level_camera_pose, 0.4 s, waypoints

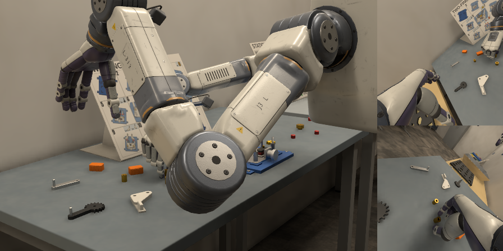R -67 416 1215, 0 100 0, -40 0 -92, 15, tips 15 26 125, 15 68 126, 7 44 75, -10 40 66, -21 39 59. L -178 188 917, 0 100 0, 72 0 -70, 96, tips 15 12 123, 21 -106 124, 4 -106 125, -13 -107 122, -28 -104 102. Base. Camera 1233, 0 24 97, 100 2 0
R483604554500600500460500408015t500500500i500500500m500500500r500500500l500500500 L456547479500600500572500430096t500500500i500500500m500500500r500500500l500500500 B500500500

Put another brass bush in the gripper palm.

R483604554500600500460500408007t500506500i499496500m500500499r500500499
